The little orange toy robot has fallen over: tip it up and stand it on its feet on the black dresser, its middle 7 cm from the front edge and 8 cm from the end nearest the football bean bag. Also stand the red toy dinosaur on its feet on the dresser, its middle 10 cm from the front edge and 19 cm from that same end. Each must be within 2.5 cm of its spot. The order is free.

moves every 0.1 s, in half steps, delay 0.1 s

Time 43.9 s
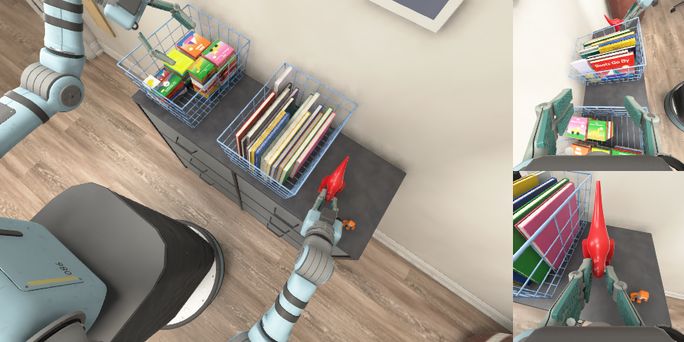C571 R550668283536562569590496457022e495649196 L453613367572569490452539421084e390613333

R495534495
R498518498500500500500
hold
hold
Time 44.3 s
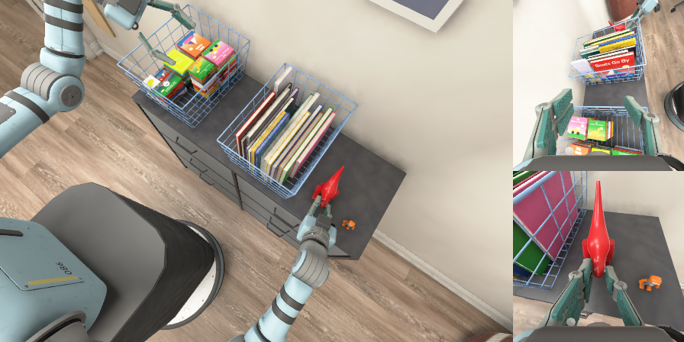C571 R548676281534565568590500456022e493650194 L453613367572569490452539421084e390613333

hold
hold
R500500502
R500502502
R500504500
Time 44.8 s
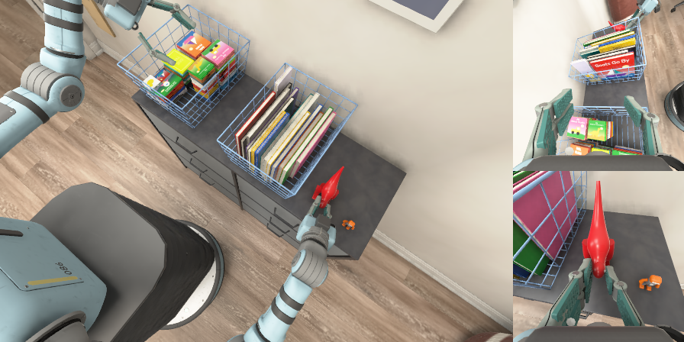C571 R548676281534564568590500456022e493650194 L453613367572569490452539421084e390613333

R500504500
R500504502
R500504502
R498506500500502500500
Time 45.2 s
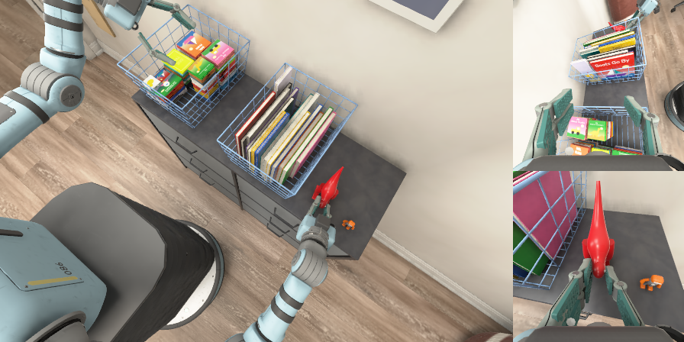C571 R548677281534564568590500456022e492651195 L453613367572569490452539421084e390613333

R500500500500500500500
hold
hold
hold
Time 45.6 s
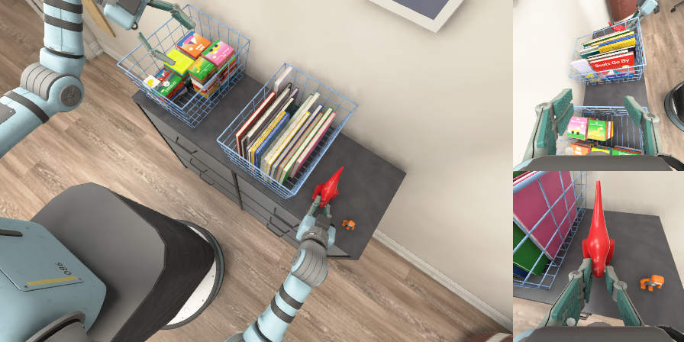C571 R548677281534564569590500456022e492651195 L453613367572569490452539421084e390613333

hold
hold
R498500500500500500529
hold
hold
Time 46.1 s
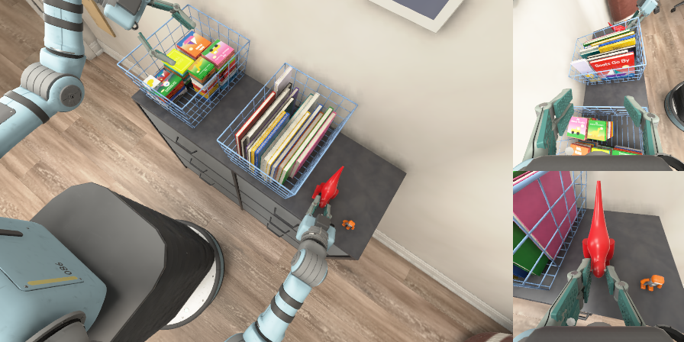C571 R548677281534564569590500455031e492651195 L453613367572569490452539421084e390613333

hold
R500498498
R499494494500502500500
R496488487
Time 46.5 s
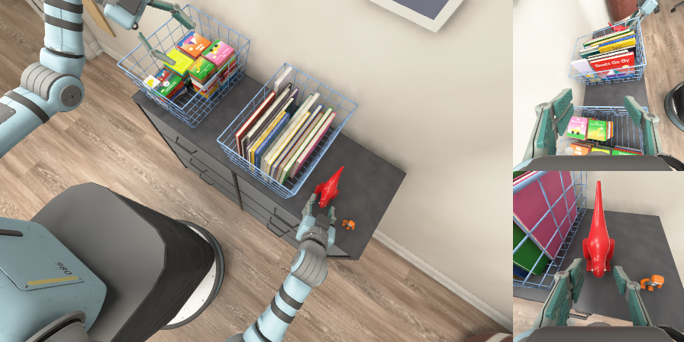C571 R548677281534564569590500455051e492651195 L453613367572569490452539421084e390613333

R489478476
R485468463
R480458455
R477454450
